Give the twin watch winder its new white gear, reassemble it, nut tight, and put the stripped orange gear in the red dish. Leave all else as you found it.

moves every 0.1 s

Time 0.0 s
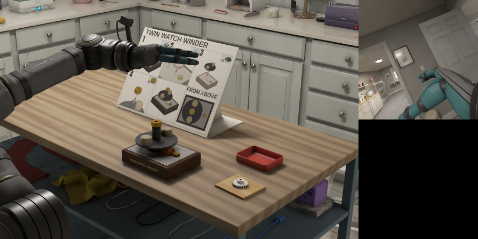C523 R504588540597517515519474405081t513490603i518589604m503590605e400611504

R501500500
R501503500
R501509500e500509500
R501519500e500518500
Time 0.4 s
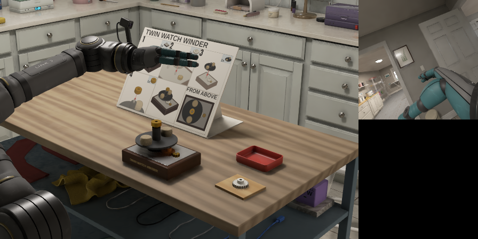C523 R504590540597517515519474405081t513490603i518589604m503590605e400612504

R501527500e500526500
R501531500e499529500
R502530499e499529500
R502525499e500526500
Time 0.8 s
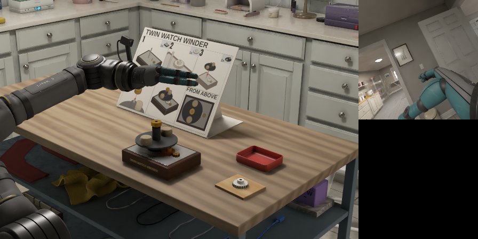C523 R504600540597517515519474406081t513490603i518589604m503590605e400621504

R502517499e502521500
hold
hold
R501500500
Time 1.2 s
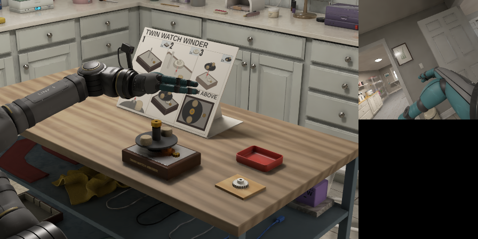C523 R504603540597517515519474405081t513490603i518589604m503590605e400626504

hold
hold
B503501498
B511505492
B522510484
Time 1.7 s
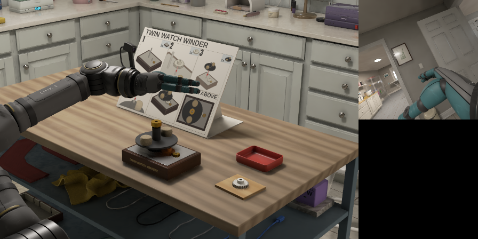C523 R506603542598517514518474405081t513490603i518589604m503590605e401626506

B534514476
B544518469
B552521463
B557523459
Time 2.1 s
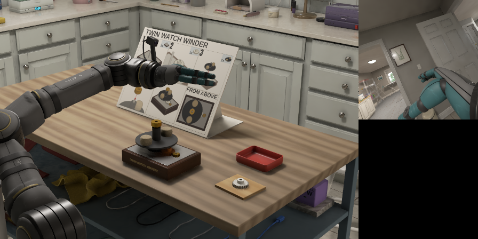C523 R516603556598517504509474404081t513490603i518589604m503590605e408626528

B560524458
B559523458
B555522460
B549520464
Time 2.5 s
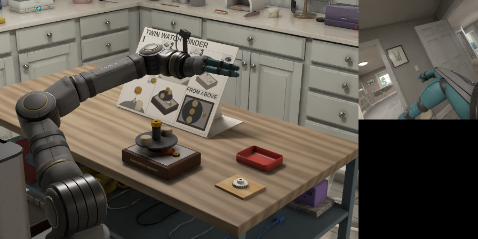C523 R532603571598517492497474404081t513490603i518589604m503590605e421626557

B542517470
B531513478
B519508486
hold
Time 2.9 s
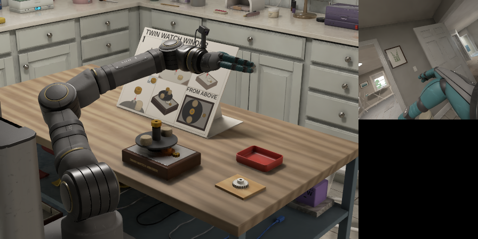C523 R540603578598517486491474404081t513490603i518589604m503590605e430626572

hold
hold
hold
hold
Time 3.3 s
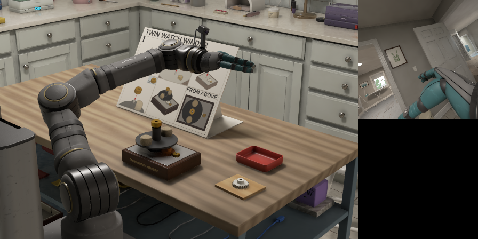C523 R540603578598517486491474404081t513490603i518589604m503590605e430626573

hold
hold
hold
Ri501500500
Rm501500500
Ri502500500m502500500
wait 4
R501500500500499502500i500499500
R500500502502496511500t500506501i500491501m500494500
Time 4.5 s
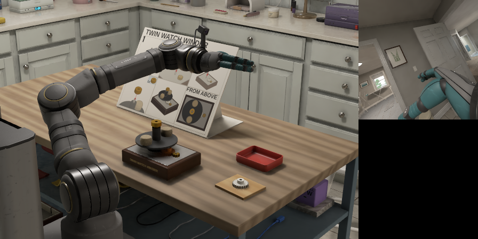C523 R540603578597518487492474404081t513490603i520588605m505589605e430626572

R499500504503492521500t500511501i500486501m500488500
R498500504505489529500t500512501i500486501m500488500
R498501505505488532500t500512500i500488500m500488500
R498502505505488534500t500511500i500491500m500488500
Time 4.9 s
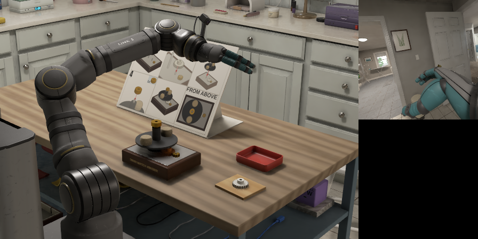C523 R538605580587549500512479403057t513504605i520571606m505575605e430614565

R499502506505488534500t500505500i500497500m500493500
R498502507505487534500t500505500i500497500m500495500
R498503507505487533500t500504500
R497504508505487533500t501519497i499490498m500491498
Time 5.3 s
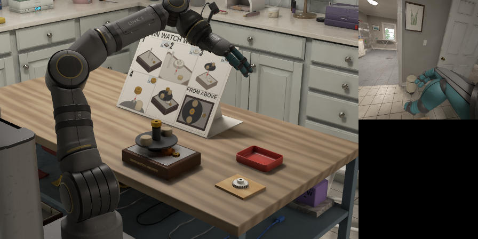C523 R536607583560579514531493405045t513511605i520567606m505568605e439602556

R495506509505487532500t500502500i500499500m500498500
R490509514503483526500
R482514520500479518500
R472521527498473508500
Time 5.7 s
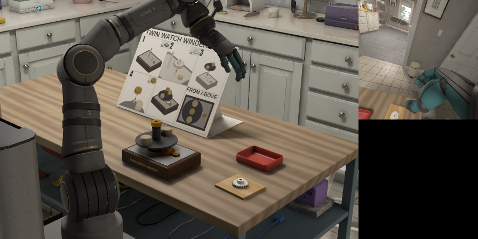C523 R531611589531592525551506414041t513512605i520566606m505566605e447597551

R464527533497470501500t500499500
R459531537497468496500
R457532538496468495500
R457532538496468495500
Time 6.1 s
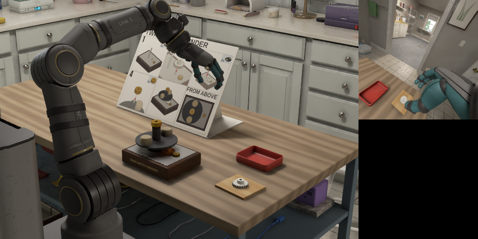C523 R517621601524592531579500438042t513512605i520566606m505566605e437594541

R457532538496468495500
R457532539497469494500
R457532538497468494500e486500484
R459530536496468495500e493498484
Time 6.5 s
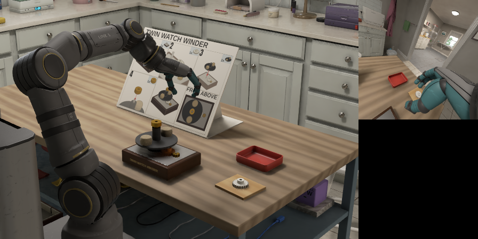C523 R503631613519592534594493467042t513512605i520566606m505566605e429595535

R462528533494467496500
R468523527489468499500
R475518521484470501500
R481513516481471503500
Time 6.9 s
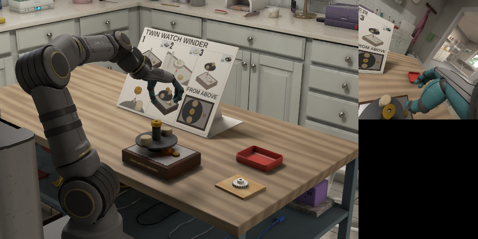C523 R490641623508596526599489510042t513512605i520566606m505566605e432593532

R486510512479472503500
R489509510479473503500
R491509508481475503500
R493512506487483502500
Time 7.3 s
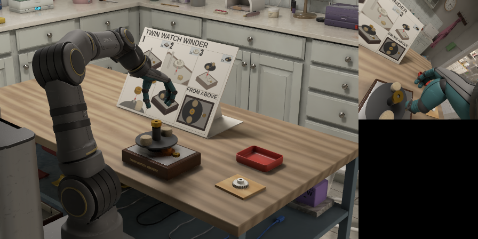C523 R485644626501600504591498541042t513512605i520566606m505566605e439591535

R495515503493491501500
R497512501
hold
R501502500
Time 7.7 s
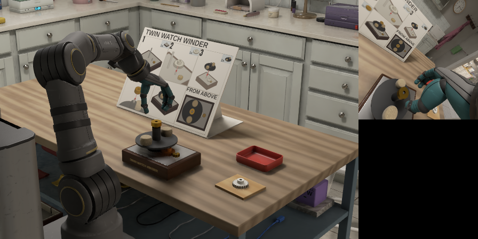C523 R484648626500600500589500546042t513512605i520566606m505566605e439592537

hold
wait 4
R502499499
hold
hold
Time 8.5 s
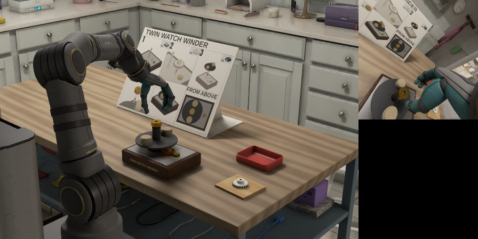C523 R484648626500600500589500546042t513512605i520566606m505566605e439592537

hold
R501505501500515500500t500502500i500498500m500498500
R501510503500530500500t500508499i500496499m500496499
R500514505500541500500t500502500i500498500m500498500
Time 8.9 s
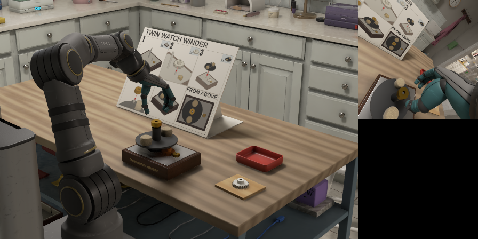C523 R484649627500600500595500533038t513514604i520565605m505565605e436595541

R500515505500544500500t501511498i500495499m500495499
R500516504500543500500t500498500i500501500m500501500
R500518503500539500500m500501500
R501518502500531500500
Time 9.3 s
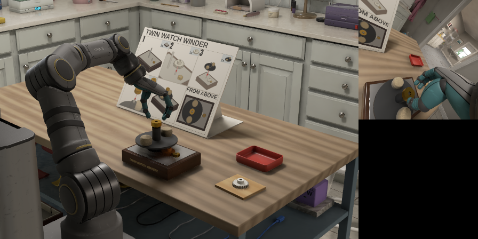C523 R484654628500600500598500482034t513517604i520563605m505563605e430606557

R501515500500523500500
R501509499500513500500
hold
hold
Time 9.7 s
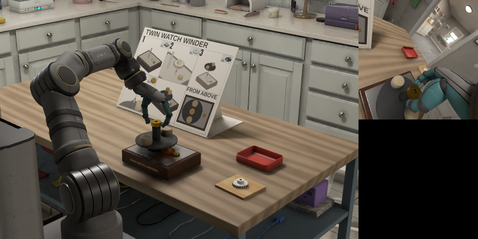C523 R484659628500600500593499463037t513515604i520564605m505564605e430611562

hold
Rt500503500i500498500m500498500
Rt500508500i500492500m500492500
Rt500512500i500489500m500489500
Rt500503500i500496500m500497500
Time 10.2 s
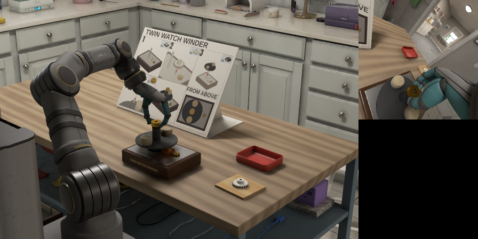C523 R484659628500600500593499463025t513520605i520558606m505557605e430611562

Rt501506498i500499499m500499499
R501500500t501516495i499494498m500496497
Rt502525491i499489497m500490496
hold
Rt502525491i498487496m499489496
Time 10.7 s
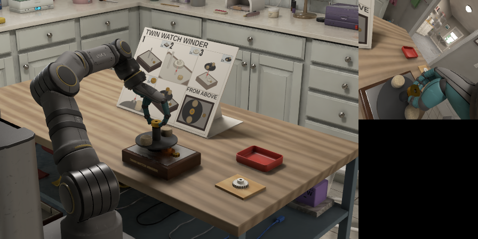C523 R484659628500600500593500463023t513523604i520558605m505557604e430611562

R502499499500497501500t503526490i498486496m499488496
R502499499500494501500
R502499499500490500500
R501500499500488500500
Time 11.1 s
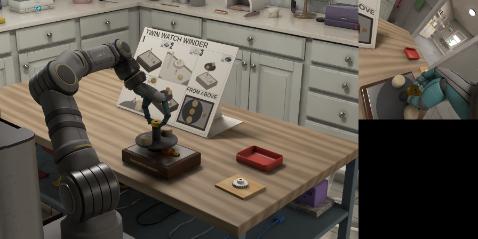C523 R484659628500600500595500470022t514522604i520557605m504556604e430610561

R501500500500485500500
R501499500500483500500
R502499500500481500500t499527489m501490496
R502499501501480500500
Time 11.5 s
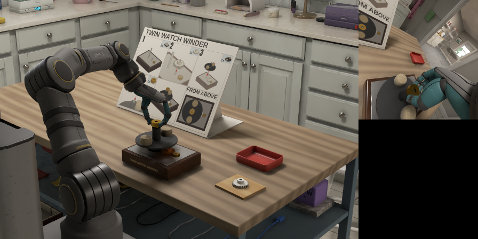C523 R484659628500600499599500486022t517522604i520558605m504554604e429606556

R502499501501479500500
R502499502501479500500
R501500503500479500500t498526490m501493497e503488484
R501499503500479500500
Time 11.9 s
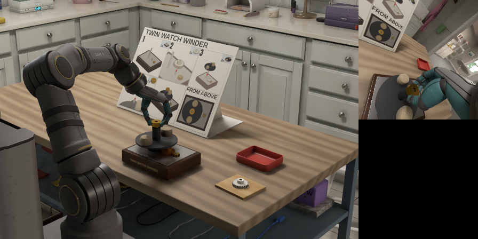C523 R484659627500600499599500512021t515523604i520558605m505554604e430601550

R501499503500478500500
R501499503501479500500
R500500502501485501500
Rm500490496
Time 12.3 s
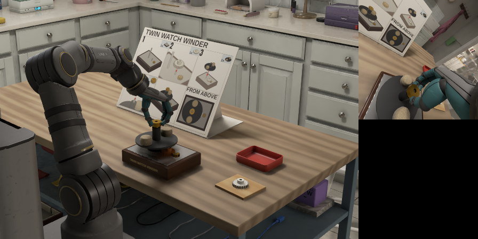C523 R484659628500600500594500533021t509524603i521558605m506556605e433597545

hold
hold
R501499501500479500500t506523492
R501499501500458500500t506520494i498488497m499491497
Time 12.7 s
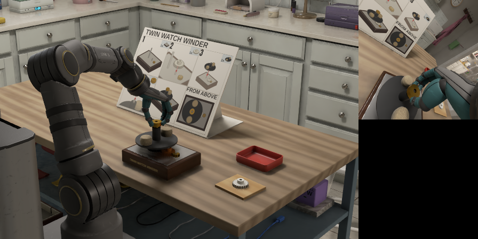C523 R484659628500600500590500545021t508523603i521557605m506556605e435596543

R500500501500444501500t507518494i498490497m499493497
R500500501500441501500t506515496i498492498m500495498
R500500501500443501500t505510497i498494498m501498499
R500499501500445500500t505511497i498493498m501497499
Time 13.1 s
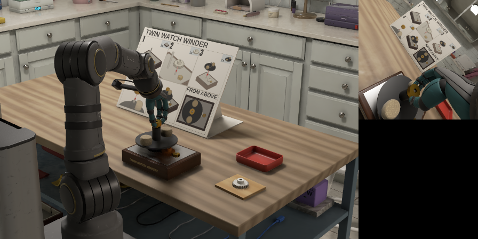C523 R485659628500600499549501587022t511523604i520558605m505556604e450589533

R499499500500445500500t505513497i499491498m500496499e521501502
R499499501501443500500t504514496m500495498
R499499501501440501500
R498499501501437501500t503513496
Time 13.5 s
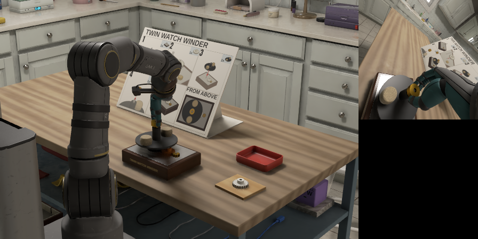C523 R485659629501600499477502597022t512523604i520559605m505557604e456590537

R498499501501435502500
R498499500501435502500
R498500499500435502500
R498500499500435501500
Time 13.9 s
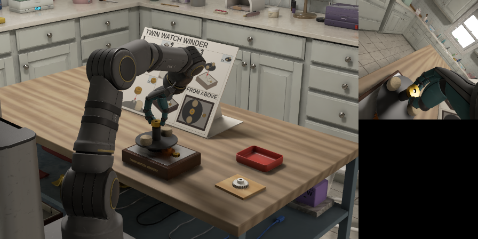C523 R485658629501600500422500562022t512522604i520558605m505556604e463598551

R499500498499443501500
R499500497499463501500
R500500497t504515496m500497500
R500500497499494500500
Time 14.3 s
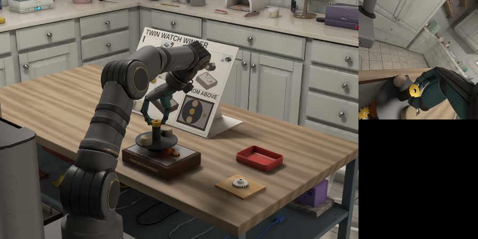C523 R484658629500600501401500516022t512522604i520558605m505556605e470607561

hold
hold
R500499499500500500500
hold
hold
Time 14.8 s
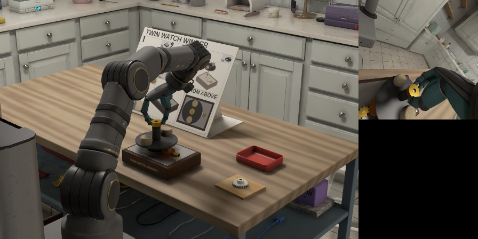C523 R484658630500600502401499514022t513522604i520558605m505555605e470607562

hold
R500499499500500500500
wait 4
R500500498499501500500t502508498i499495499m500499499
R500500497498503500500t500501500i500499500m500499500
R500500496498504500500t500499500i500501500m500501500
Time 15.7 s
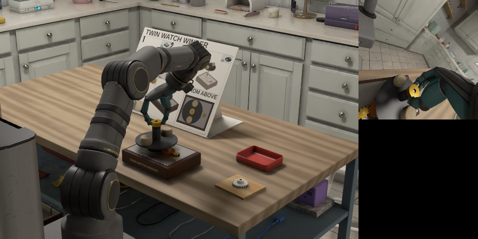C523 R484658630500600501401499515023t512521604i520558605m505555605e470607562

R501500497499508500500t500499500i500502500m500502500
R501500498499526499500t501499500i500503500m500503500
R501499498500547499500t501498500i500503500m500503500
R500499498500562500500i500501500
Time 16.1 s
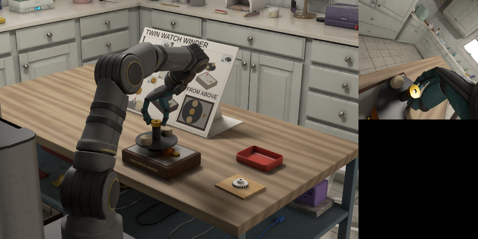C523 R484659629501600500413501549029t512518604i520561605m505559605e467602557

R501499498500568500500t501498500
R501499498500570500500t501499500m500502500
R501499499500570500500
R501499499501564500500
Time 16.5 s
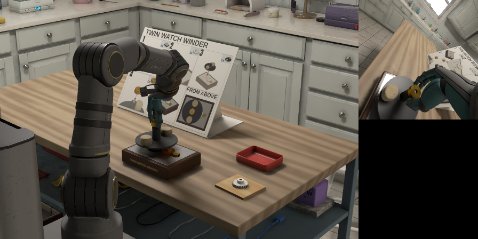C523 R484659629500600498476502597031t513517604i520561605m505561605e459592540

R501499500501556499500
R501498500501551499500
R500498501501549499500t499500500
R500498502501548499500e485500500
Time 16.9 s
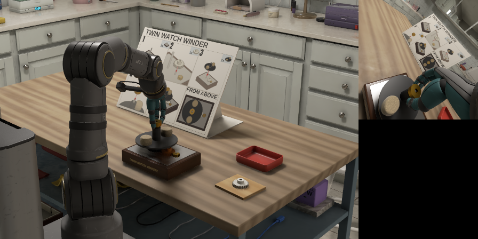C523 R484659628499600498537502593031t513517604i520561605m505561605e455589532

R501498502501550499500
R501498502501557498500
R502498501500565498500
R502498501500569497500
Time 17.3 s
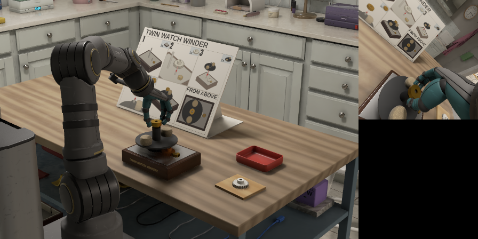C523 R484659629498600500587502549031t512517604i520561605m505561605e447591538

R502498501500571498500
R501498500500571498500
R500500500499564499500
R499501500499543499500
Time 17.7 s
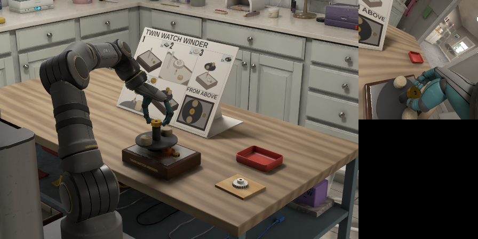C523 R485658629500600501598501480032t512517604i520561605m505561605e438602555

hold
R500500499499507500500
hold
hold
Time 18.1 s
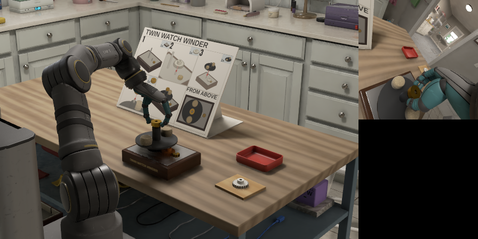C523 R484658629500600500593500462032t512517604i520561605m505561605e438606561

R501500499500499500500t500501500i500499500m500499500
R502500499500498500500t500505500i500495500m500496500
R502499499500497500500
R501499500500492500500m500496500e496497495
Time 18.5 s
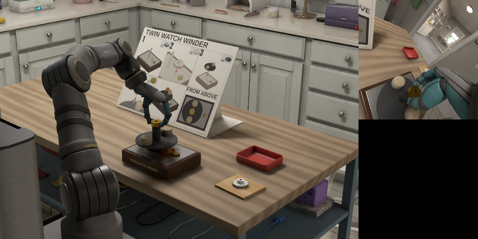C523 R484658629500600500593500464026t512520604i520557605m505558605e438606560

R501499500500474500500t501508498i499497499m500497499
R501499500500453500500t503526491i498488496m500489495
R501499499500438500500t505539481i497481493m499482491
R501499499500431500500t504538481
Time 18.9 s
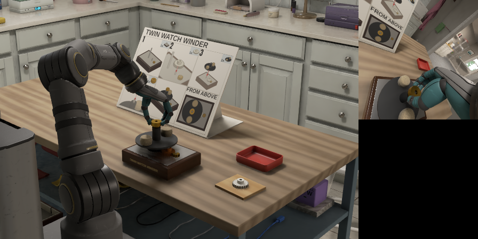C523 R484659629500600500599500517021t514522604i519556605m504556604e438598550

R501499499500429500500i498481493m500482492
R501499498500430500500t501535484i499482494m501484494
R502499499500437500500t500530487i499485495m501486495
R502499499501444500500t499525491i498488497m500489496
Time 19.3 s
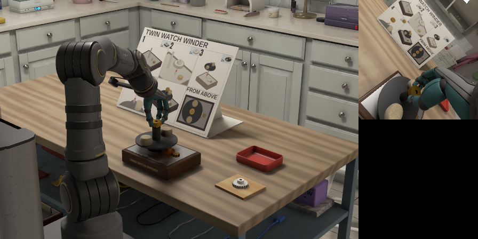C523 R484658629500600499557501582021t514523604i521556605m505557605e451590534

R502499499501449500500t498518494i498491498m500491497
R503499499501450500500t498513496i499494498m500494498
R503500500500450500500t497509498i499495499m500495499
R503500500501447501500t497506499i499496499m500496499
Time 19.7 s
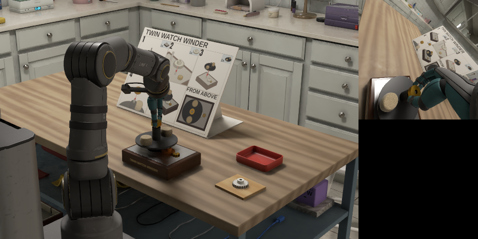C523 R484658629501600499509501600023t514522604i520557605m505558605e455590533

R502499501501441501500t497509498i499494499m500494498
R502499501501435502500t498514496i499492498m500492497
R502499501501430502500t499517495i499491498m500491497
R502500501501429502500
